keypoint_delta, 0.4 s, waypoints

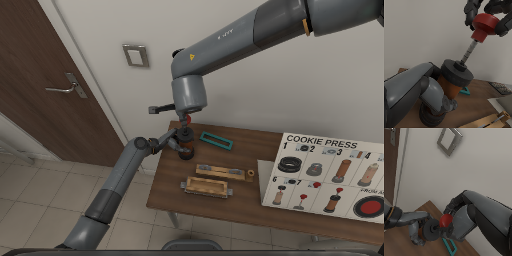R -30 455 393, 1 100 0, -9 0 100, 33, tips 16 18 123, 25 66 125, 6 69 124, -13 40 65. L -12 617 390, 89 44 -14, -18 4 -98, 36, tips 17 -16 123, 25 -67 124, 6 -72 124, -14 -43 56. Base. Head 0 53. Camera 698, 0 79 61, 100 0 0

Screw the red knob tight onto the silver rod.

R502503501470501529533500473t504536489i499483494m500483493r500500496 L500501501503498514497500484t501465490i500513497m499519492r500500500 B500500500
